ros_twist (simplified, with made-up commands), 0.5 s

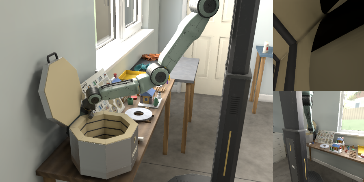R 641 304 27, -12 -16 -98, 96 24 -16, 30, tips 20 32 149, 31 80 150, 8 80 150, -13 48 79. Base. Camera -12 1526 846, 25 -89 -38, -96 -27 1

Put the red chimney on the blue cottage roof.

twist: {linear: {x: 0.000, y: 0.000, z: 0.000}, angular: {x: 0.00, y: 0.00, z: 0.00}}
gripper: {position: 0.013}
thumb: {thumb_x: 0.001, thumb_y: 0.016, thumb_z: 0.000}
index: {index_x: 0.000, index_y: -0.021, index_z: 0.000}
middle: {middle_x: 0.000, middle_y: -0.018, middle_z: 0.000}
ring: {ring_x: 0.000, ring_y: 0.000, ring_z: 0.000}
cmd_vel: {linear: {x: 0.000, y: 0.000}, angular: {z: 0.000}}
